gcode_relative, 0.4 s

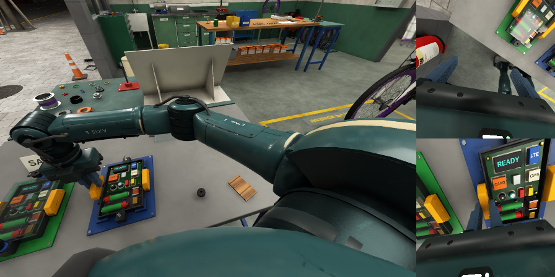R 488 82 65, -1 -1 -100, -35 -94 1, 15. L 421 416 237, 0 0 -100, 0 -100 0, 110. Base. Head -37 44. Camera 95 -49 479, 58 -43 -69, -60 -80 0

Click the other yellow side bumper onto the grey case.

T1 G91 G1 X-0.8 Y0.5 Z-11.8 A0.0 B0.0 C0.0 S0.0
